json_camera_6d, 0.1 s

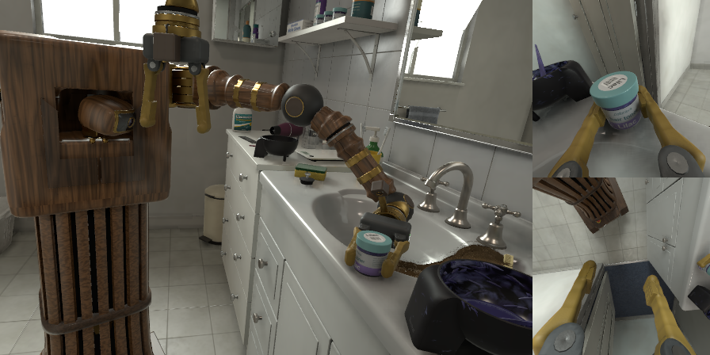R -141 -89 536, -9 96 27, 98 13 -13, 76. L 167 134 558, -50 32 -80, -87 -21 45, 42. Camera 285, 9 -96 -27
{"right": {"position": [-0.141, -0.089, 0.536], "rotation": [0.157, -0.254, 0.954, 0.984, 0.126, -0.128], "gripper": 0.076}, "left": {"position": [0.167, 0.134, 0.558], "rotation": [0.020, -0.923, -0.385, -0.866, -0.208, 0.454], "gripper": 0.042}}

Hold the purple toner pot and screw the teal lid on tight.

{"right": {"position": [-0.141, -0.089, 0.536], "rotation": [0.157, -0.254, 0.954, 0.984, 0.127, -0.128], "gripper": 0.076}, "left": {"position": [0.168, 0.135, 0.558], "rotation": [0.016, -0.921, -0.390, -0.866, -0.207, 0.455], "gripper": 0.034}}
